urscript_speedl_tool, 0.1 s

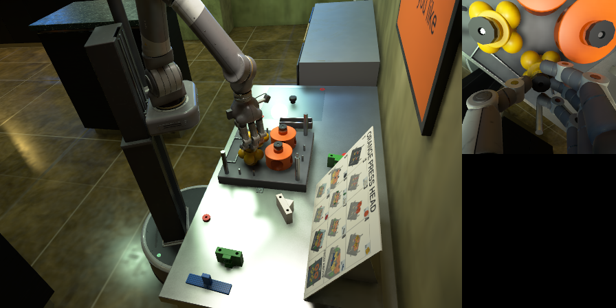R -37 726 952, 0 100 0, 46 1 -89, 25, tips 0 -22 175, 30 10 174, 0 26 178, -30 8 173. Base. Camera 863, -9 63 77, 99 14 0

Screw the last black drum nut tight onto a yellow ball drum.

speedl(in_tool([0.006, 0.006, -0.001, 0.02, -0.03, 1.88]), a=5)
rq_move(238)
set_thumb([0.000, 0.014, 0.000])
set_index([0.000, -0.021, 0.002])
set_middle([0.000, -0.018, -0.008])
set_ring([0.000, 0.000, 0.000])
set_base([0.000, 0.000, 0.00])
